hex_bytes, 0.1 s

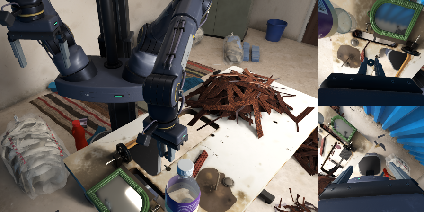R -308 305 603, 0 100 0, -100 0 4, 110. L 25 521 471, 8 100 5, -79 3 62, 20. Camera 1422, 0 60 80, 100 0 0

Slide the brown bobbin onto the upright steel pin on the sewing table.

8008008008008008000007717018067EB8A37E4E97
